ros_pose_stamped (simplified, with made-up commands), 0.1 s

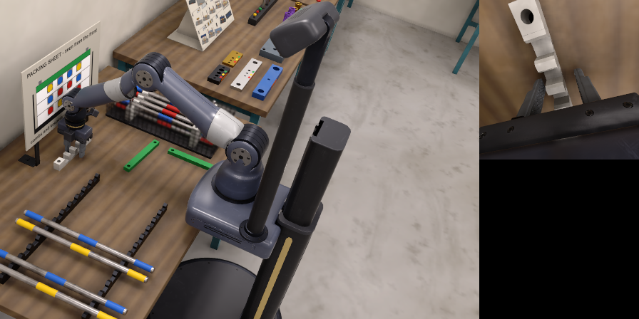R 660 21 817, 0 0 -100, -100 -2 0, 48. Base. Camera -186 1260 2137, 16 -75 -64, -91 -36 21
pose: {position: {x: 0.6595, y: 0.0214, z: 0.8166}, orientation: {x: -0.715, y: 0.699, z: 0.001, w: 0.002}}
gripper: {position: 0.0477}
base: {forward: 0.0000, left: 0.0000, turn_left: 0.000}

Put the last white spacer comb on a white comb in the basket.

pose: {position: {x: 0.6595, y: 0.0224, z: 0.8167}, orientation: {x: -0.715, y: 0.699, z: 0.001, w: 0.002}}
gripper: {position: 0.0077}
base: {forward: 0.0000, left: 0.0001, turn_left: 0.000}
